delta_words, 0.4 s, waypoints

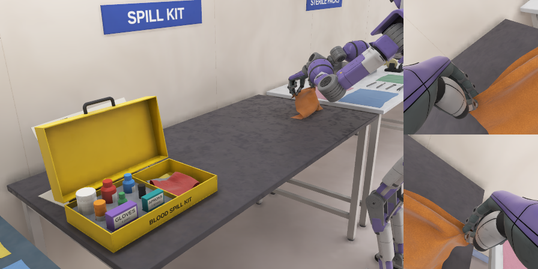R 626 518 2145, -6 100 6, -71 -8 69, 0, tips 16 47 121, 24 57 125, 4 55 124, -10 43 56. L 485 519 1992, -6 100 5, 72 8 -69, 0, tips 16 -42 122, 23 -57 125, 6 -55 124, -10 -43 56. Base. Camera 649, -1 35 94, 100 4 0

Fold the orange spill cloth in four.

R left 17 up 48 away 6 tipaway 2 ccw 1 tipleft 1t503520490i498488495m500489494 L left 16 up 48 away 5 tipaway 1 tipleft 1t503478489i498512495m499511494r500501501 B500500500
